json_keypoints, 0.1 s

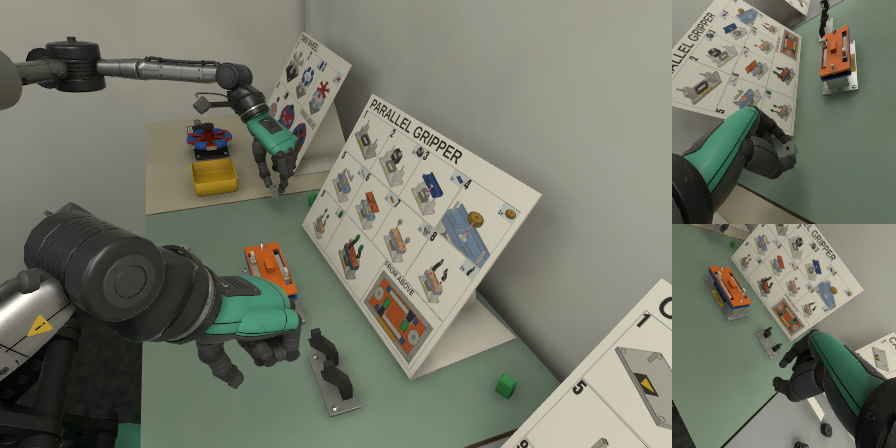R 421 -272 982, 0 0 -100, 87 50 -1, 7, tips 15 31 124, 15 63 125, 7 44 74, -10 40 66, -21 39 60. L 549 225 908, 0 0 -100, -58 82 0, 9, tips 15 -29 124, 15 -63 126, 7 -43 67, -10 -41 58, -21 -40 53. Base. Camera 406 -577 1342, 27 79 -55, 95 -31 2
{"right": {"points": [421.8, -271.7, 1101.5, 409.5, -278.9, 981.6, 433.2, -265.1, 981.4], "thumb": [14.6, 30.9, 124.0], "index": [15.4, 63.0, 125.3], "middle": [6.6, 43.7, 73.8], "ring": [-10.1, 40.0, 65.9], "little": [-21.0, 38.6, 59.8]}, "left": {"points": [548.8, 225.1, 1028.2, 540.8, 237.1, 908.2, 557.8, 213.1, 908.3], "thumb": [15.3, -28.6, 124.2], "index": [15.2, -62.7, 125.7], "middle": [6.8, -43.4, 66.5], "ring": [-9.7, -40.6, 58.2], "little": [-21.3, -40.4, 52.8]}, "base": [0.0, 0.0, 0.000]}

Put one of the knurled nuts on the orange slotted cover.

{"right": {"points": [421.9, -271.7, 1101.5, 409.7, -278.8, 981.5, 433.2, -265.2, 981.4], "thumb": [14.7, 30.7, 124.0], "index": [15.3, 62.8, 125.2], "middle": [6.6, 43.7, 73.9], "ring": [-10.2, 39.9, 65.9], "little": [-20.7, 38.6, 59.8]}, "left": {"points": [531.2, 173.9, 1043.9, 524.6, 180.9, 923.8, 537.3, 165.4, 923.9], "thumb": [16.2, -40.7, 120.9], "index": [16.9, -50.1, 122.1], "middle": [6.8, -43.4, 63.5], "ring": [-9.8, -41.4, 56.6], "little": [-21.3, -41.5, 50.8]}, "base": [0.0, -0.1, 0.000]}
